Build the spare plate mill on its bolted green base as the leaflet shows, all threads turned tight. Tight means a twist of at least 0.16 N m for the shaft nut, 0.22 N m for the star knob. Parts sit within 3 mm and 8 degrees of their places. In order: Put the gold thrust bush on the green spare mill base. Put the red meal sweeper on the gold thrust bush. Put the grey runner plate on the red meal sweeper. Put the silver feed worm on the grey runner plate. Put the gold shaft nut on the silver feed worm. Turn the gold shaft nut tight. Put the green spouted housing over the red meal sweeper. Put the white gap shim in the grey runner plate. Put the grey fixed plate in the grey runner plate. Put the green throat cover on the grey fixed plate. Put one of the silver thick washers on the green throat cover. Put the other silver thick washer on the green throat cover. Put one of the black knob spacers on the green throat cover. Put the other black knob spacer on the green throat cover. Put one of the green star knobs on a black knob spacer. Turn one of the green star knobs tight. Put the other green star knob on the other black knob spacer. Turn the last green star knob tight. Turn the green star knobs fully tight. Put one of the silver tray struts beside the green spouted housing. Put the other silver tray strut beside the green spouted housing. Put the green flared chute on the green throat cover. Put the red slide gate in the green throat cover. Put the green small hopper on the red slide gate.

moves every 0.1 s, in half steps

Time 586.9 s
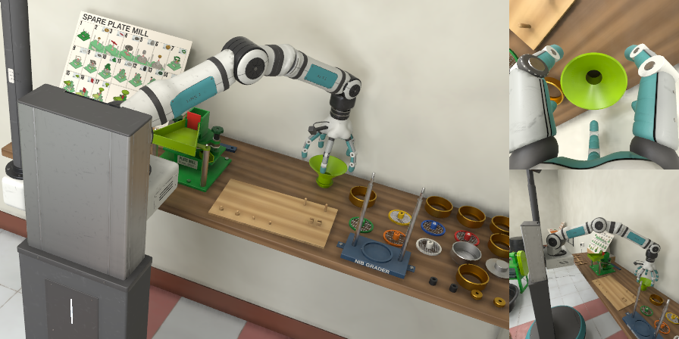C532 R593759683500600500535500593143t500420647i575476647m547564647r453565647l425475647e514662628

R498544496
R498538499500500500500t500503500i499500500m500499500r501499500l501500500
R498532499t500506500i496501500m498497500r503496500l505502500
R498520499t500509500i492502500m496494500r505494500l508503500
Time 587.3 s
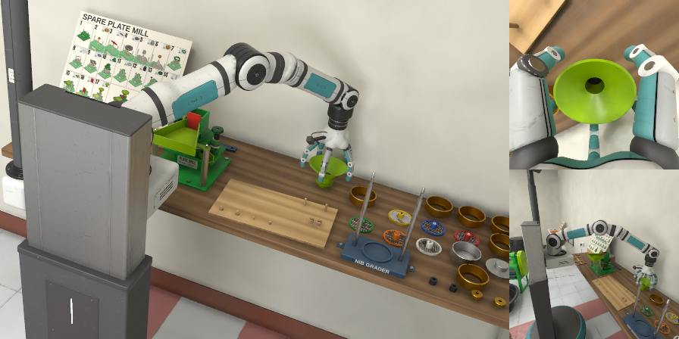C532 R594767683500600500536500593137t500424647i573476647m546563647r455562647l427476647e515666629

R497510497t500510500i490503500m494492500r506492500l510503500
Rt500508500i490503500m494491500r506491500l510503500
Rt500505500i496501500m498497500r503496500l505501500
Rt500497500i496501500m498497500r503496500l505502500
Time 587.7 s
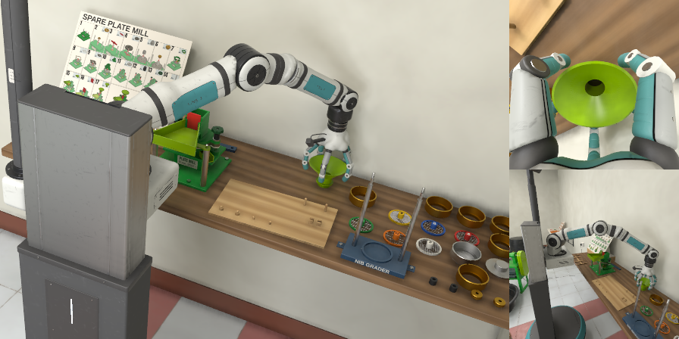C532 R593768683500600500536500593119t500434647i564479647m540555647r460554647l437479647e515667629

Rt500498500i496502500m497497500r503496500l505502500
Rt500501500
Rt500505500i496502500m497497500r503496500l505501500
Rt500505500i495501500m498497500r503496500l505501500
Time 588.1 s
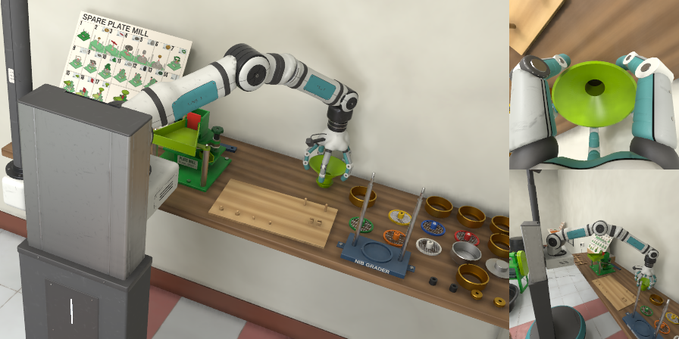C532 R593768683500600500536500593112t500434647i560481647m537552647r464550647l442481647e515667629

Rt500504500m498496500r503496500l505501500
Rt500504500i495501500m498496500r500500499l505502500
Rt500499500i495502500m497496500r499501500l505502500
Ri500501500m500501500l499500500
Rt500503500i497501500m497496500r504494500l504501500
Rt500507499i492502499m495493499r507491499l508503499
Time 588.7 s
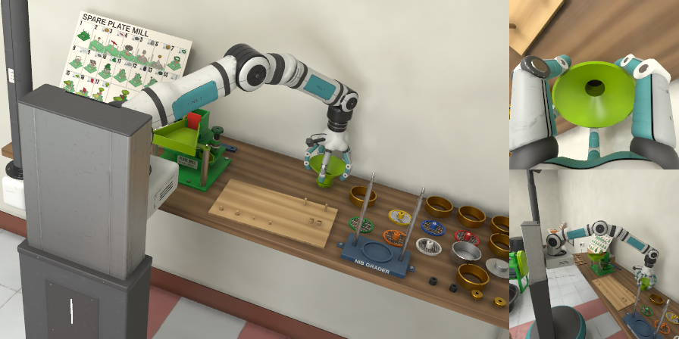C532 R593768683500600500536500593109t500435647i556482647m536550647r464550646l445482647e515667629

Rt500507500r506492500l509503499
Rr504494500
Ri494502500
hold
R498494499l507501500
R498478496
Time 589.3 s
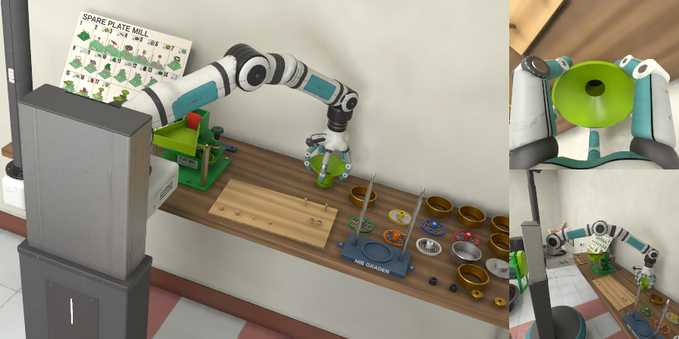C532 R593767683500600500536500593104t500437646i553483646m534547646r466547646l447483646e515667629

R492462493
R467456498
R441458504
R416454509
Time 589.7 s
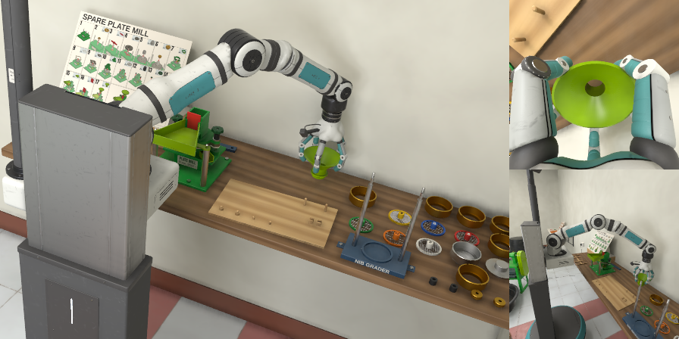C532 R585759683501600500536500593104t500437646i553483646m534547646r466547646l447483646e511657628

R402450510
R396446511
R395446512
R395446512
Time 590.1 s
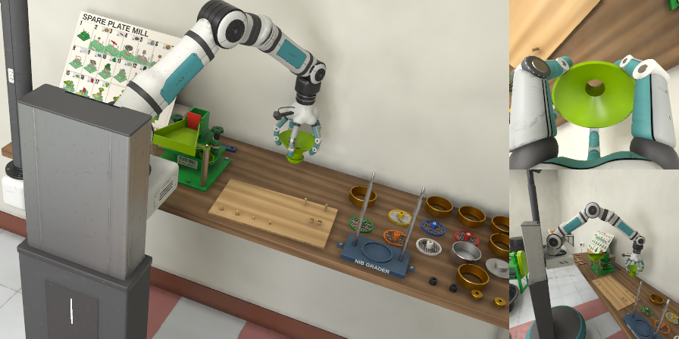C532 R563748686501600500536500593104t500437646i553483646m534547646r466547646l447483646e498639627

R396448511
R397448509
R397446512
R397446512
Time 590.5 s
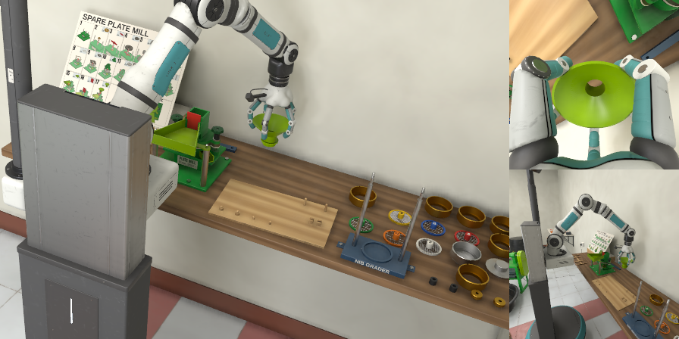C532 R542738689501600500536500593104t500437646i553483646m534547646r466547646l447483646e483627623

R397448512499502502500
R399448511
R399448511
R399448511
